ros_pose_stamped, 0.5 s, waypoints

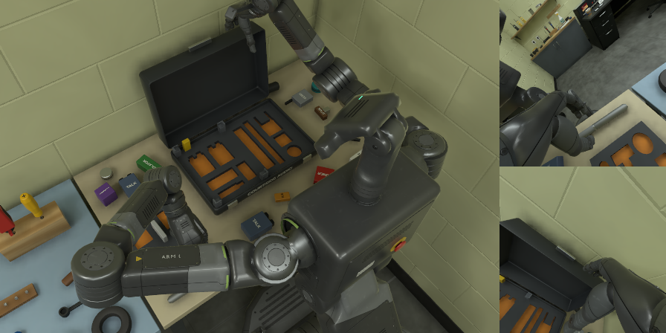R 600 -114 401, 0 0 -100, 100 0 0, 96, tips 15 -12 123, 21 106 124, 4 106 125, -13 107 122, -28 104 102. L 241 313 142, 0 0 -100, 100 -3 0, 42, tips 15 -18 124, 24 -75 125, 6 -76 125, -10 -40 66, -21 -39 60. Base. Camera -266 476 1268, 46 -33 -82, -58 -81 0
right_pose: {position: {x: 0.6000, y: -0.1136, z: 0.4015}, orientation: {x: 0.707, y: 0.707, z: 0.000, w: 0.000}}
right_gripper: {position: 0.0960}
right_thumb: {thumb_x: 0.0149, thumb_y: -0.0120, thumb_z: 0.1231}
right_index: {index_x: 0.0211, index_y: 0.1056, index_z: 0.1242}
right_middle: {middle_x: 0.0039, middle_y: 0.1063, middle_z: 0.1253}
right_ring: {ring_x: -0.0125, ring_y: 0.1067, ring_z: 0.1216}
right_little: {little_x: -0.0282, little_y: 0.1043, little_z: 0.1022}
left_pose: {position: {x: 0.2406, y: 0.3133, z: 0.1419}, orientation: {x: -0.717, y: -0.697, z: 0.000, w: 0.003}}
left_gripper: {position: 0.0423}
left_thumb: {thumb_x: 0.0153, thumb_y: -0.0182, thumb_z: 0.1244}
left_index: {index_x: 0.0238, index_y: -0.0754, index_z: 0.1254}
left_middle: {middle_x: 0.0058, middle_y: -0.0757, middle_z: 0.1253}
left_ring: {ring_x: -0.0102, ring_y: -0.0401, ring_z: 0.0657}
left_little: {little_x: -0.0215, little_y: -0.0392, little_z: 0.0597}
base: {forward: 0.0000, left: 0.0000, turn_left: 0.000}

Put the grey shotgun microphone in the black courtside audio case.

right_pose: {position: {x: 0.5997, y: -0.1140, z: 0.4013}, orientation: {x: 0.707, y: 0.707, z: -0.001, w: 0.001}}
left_pose: {position: {x: 0.2038, y: 0.3059, z: 0.0371}, orientation: {x: -0.715, y: -0.699, z: 0.000, w: -0.001}}
left_gripper: {position: 0.0424}
left_thumb: {thumb_x: 0.0152, thumb_y: -0.0184, thumb_z: 0.1244}
left_index: {index_x: 0.0238, index_y: -0.0749, index_z: 0.1257}
left_middle: {middle_x: 0.0063, middle_y: -0.0746, middle_z: 0.1253}
left_ring: {ring_x: -0.0102, ring_y: -0.0402, ring_z: 0.0654}
left_little: {little_x: -0.0210, little_y: -0.0386, little_z: 0.0598}
base: {forward: 0.0000, left: -0.0001, turn_left: 0.000}
